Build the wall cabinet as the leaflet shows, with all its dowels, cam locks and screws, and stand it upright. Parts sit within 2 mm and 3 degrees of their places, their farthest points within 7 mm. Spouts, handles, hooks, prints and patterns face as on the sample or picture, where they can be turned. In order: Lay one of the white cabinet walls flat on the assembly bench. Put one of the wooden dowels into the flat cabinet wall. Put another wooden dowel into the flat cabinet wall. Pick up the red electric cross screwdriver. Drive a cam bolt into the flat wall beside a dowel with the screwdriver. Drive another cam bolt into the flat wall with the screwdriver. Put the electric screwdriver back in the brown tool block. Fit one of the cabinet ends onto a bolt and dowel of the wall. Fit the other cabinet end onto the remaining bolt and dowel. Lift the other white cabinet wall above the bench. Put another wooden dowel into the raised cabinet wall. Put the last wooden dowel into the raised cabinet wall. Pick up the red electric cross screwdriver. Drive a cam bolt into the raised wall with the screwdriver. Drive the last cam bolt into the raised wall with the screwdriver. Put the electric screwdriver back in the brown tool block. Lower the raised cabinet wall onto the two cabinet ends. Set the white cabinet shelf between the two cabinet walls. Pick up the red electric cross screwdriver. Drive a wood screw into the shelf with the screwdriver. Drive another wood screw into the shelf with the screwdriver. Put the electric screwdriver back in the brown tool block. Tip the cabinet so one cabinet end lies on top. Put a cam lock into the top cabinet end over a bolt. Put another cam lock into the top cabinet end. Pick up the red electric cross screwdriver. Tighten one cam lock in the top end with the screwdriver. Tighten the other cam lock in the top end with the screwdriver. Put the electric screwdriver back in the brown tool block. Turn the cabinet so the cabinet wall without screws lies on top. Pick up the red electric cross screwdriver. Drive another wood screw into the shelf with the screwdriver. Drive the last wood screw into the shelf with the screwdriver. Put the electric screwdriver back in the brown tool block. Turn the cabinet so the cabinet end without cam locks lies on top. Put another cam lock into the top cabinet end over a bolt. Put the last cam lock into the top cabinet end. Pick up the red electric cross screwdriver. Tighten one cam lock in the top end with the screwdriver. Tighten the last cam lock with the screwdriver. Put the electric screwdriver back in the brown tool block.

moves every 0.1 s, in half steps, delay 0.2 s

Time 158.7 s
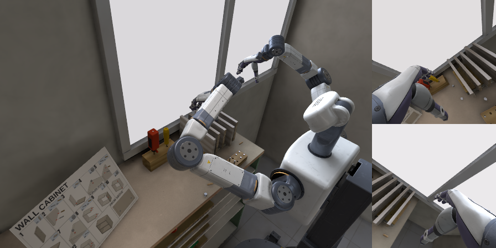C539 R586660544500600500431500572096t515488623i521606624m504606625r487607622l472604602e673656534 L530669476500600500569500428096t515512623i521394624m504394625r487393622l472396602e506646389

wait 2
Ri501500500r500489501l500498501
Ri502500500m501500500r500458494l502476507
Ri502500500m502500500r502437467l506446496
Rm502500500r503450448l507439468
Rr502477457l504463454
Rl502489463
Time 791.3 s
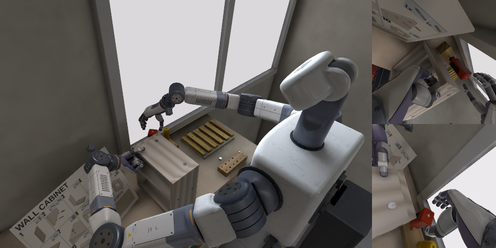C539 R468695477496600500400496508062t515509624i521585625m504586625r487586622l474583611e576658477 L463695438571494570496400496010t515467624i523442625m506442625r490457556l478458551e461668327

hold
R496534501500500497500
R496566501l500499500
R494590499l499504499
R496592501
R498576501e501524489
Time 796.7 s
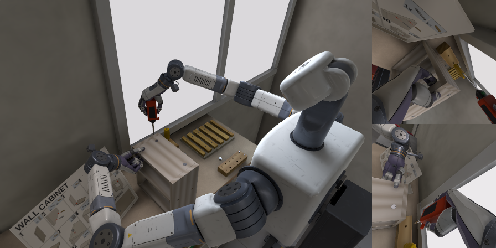C539 R468668477496600499403496475036t515518624i521569625m503569625r488564622l472588610e571645478 L463696438571494570496400495010t515467624i523442625m506442625r490457556l478458551e461668327

R511434454498460501500
R517456433499462498500
R522480414499462498500
R524496407498464501500
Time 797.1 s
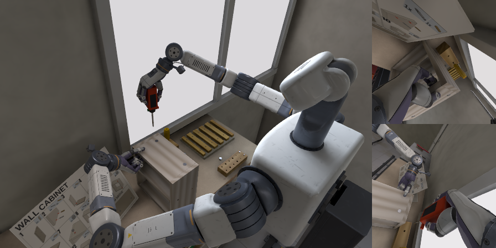C539 R470652469496600497414495450036t515518624i521569625m503569625r488564622l472588610e566635477 L463696438571494570496400495010t515467624i523442625m506442625r490457556l478458551e461668327

R519516427498472501500
R511526457499484498500
R503524485499494498500
R497512497
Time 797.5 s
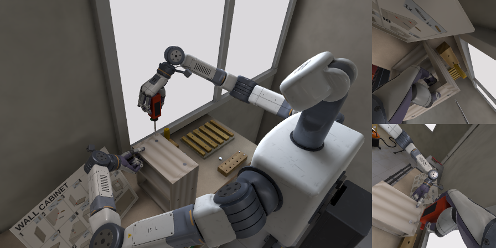C539 R475652453496600496427494432036t515518624i521569625m503569625r488564622l472588610e566638476 L463696438571494570496400495010t515467624i523442625m506442625r490457556l478458551e461668327

hold
hold
R496502501
R496504498
R496506498
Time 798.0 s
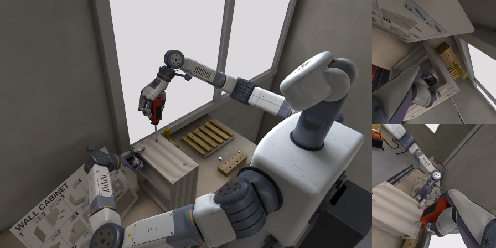C539 R475654452496600496428494431036t515518624i521569625m503569625r488564622l472588610e566641476 L463696438571494570496400495010t515467624i523442625m506442625r490457556l478458551e461668327

R497506500
hold
hold
hold
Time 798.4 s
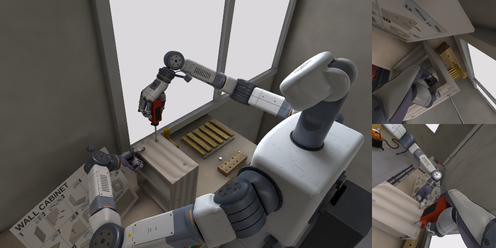C539 R475655451496600496428494431036t515518624i521569625m503569625r488564622l472588610e566641476 L463696438571494570496400495010t515467624i523442625m506442625r490457556l478458551e461668327

R498498504t500534490m501486495r500496499
hold
hold
hold
hold
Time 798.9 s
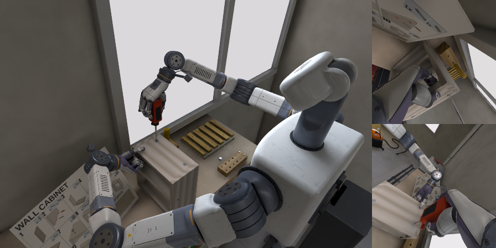C539 R476655452496600496428494431036t515518624i521569625m504570625r487564622l472588610e566641476 L463696438571494570496400495010t515467624i523442625m506442625r490457556l478458551e461668327

R498502501
hold
R498504504
hold
R497504503
R497504503
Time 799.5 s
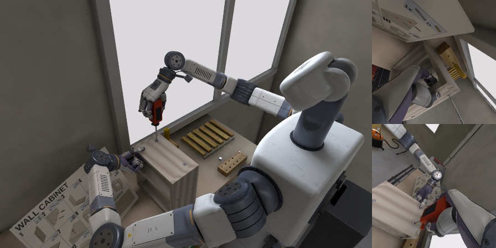C539 R476655451496600496428494431036t515518624i521569625m504570625r487564622l472588610e566642476 L463696438571494570496400495010t515467624i523442625m506442625r490457556l478458551e461668327

R497506503
hold
R498506504
R497508505
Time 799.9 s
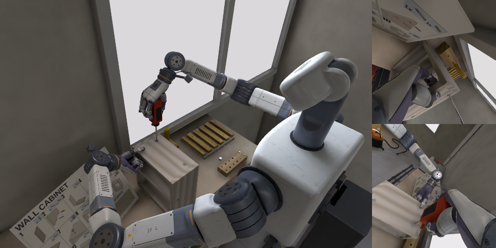C539 R476656452496600496428494431036t515518624i521569625m504570625r487564622l472588610e567642476 L463696438571494570496400495010t515467624i523442625m506442625r490457556l478458551e461668327

R497508505
hold
hold
hold
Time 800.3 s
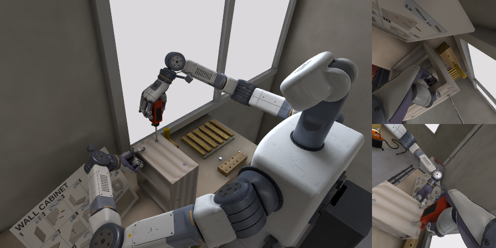C539 R476656452496600495428494431036t515518624i521569625m504570625r487564622l472588610e567642476 L463696438571494570496400495010t515467624i523442625m506442625r490457556l478458551e461668327

hold
hold
R498508504
R498510504
